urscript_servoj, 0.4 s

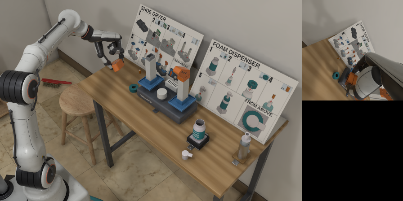R joints -32 9 90 -65 76 16, 621 176 987, 0 -44 -90, 100 0 0, 21, tips 21 38 176, 22 96 178, 9 64 89, -15 61 79, -31 60 73. Torso joints 324. Base. Camera -96 -792 1966, 48 50 -72, 70 -72 -3
servoj([-0.5611, 0.1519, 1.5781, -1.1265, 1.3224, 0.2800])
rq_move(217)
set_thumb([0.021, 0.038, 0.176])
set_index([0.022, 0.096, 0.178])
set_middle([0.009, 0.064, 0.089])
set_ring([-0.015, 0.061, 0.079])
set_little([-0.031, 0.060, 0.073])
set_torso([0.324])
set_base([0.000, 0.000, 0.0000])

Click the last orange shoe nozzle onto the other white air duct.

servoj([-0.5898, 0.2808, 1.3908, -1.4280, 1.5659, 0.0402])
rq_move(245)
set_thumb([0.024, 0.065, 0.168])
set_index([0.026, 0.068, 0.169])
set_ring([-0.015, 0.062, 0.079])
set_base([0.000, 0.000, 0.0001])
